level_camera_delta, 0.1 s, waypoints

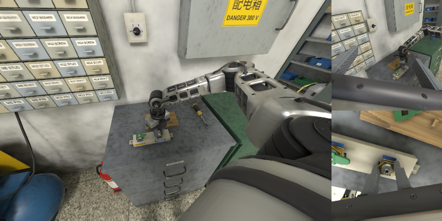R -36 459 367, -1 100 0, 75 0 66, 29. L -379 -10 -6, 50 7 86, 79 37 -49, 110. Base. Head -37 40. Camera 502, 0 64 77, 100 0 0

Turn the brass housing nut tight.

R500500499499554500472 L500500500 B500500500
